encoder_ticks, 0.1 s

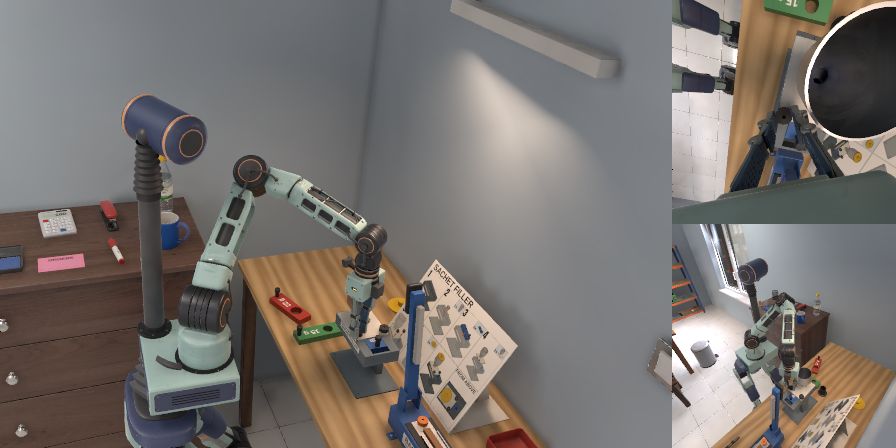R joints -59 45 -87 113 48 72 12, 444 -22 964, 0 0 -100, 85 53 0, 26. Torso joints 303. Base. Camera -209 -1370 2099, 33 81 -48, 94 -33 9
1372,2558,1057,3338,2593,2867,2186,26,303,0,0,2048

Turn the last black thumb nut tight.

1372,2629,1014,3335,2649,2920,2454,15,304,0,0,2048
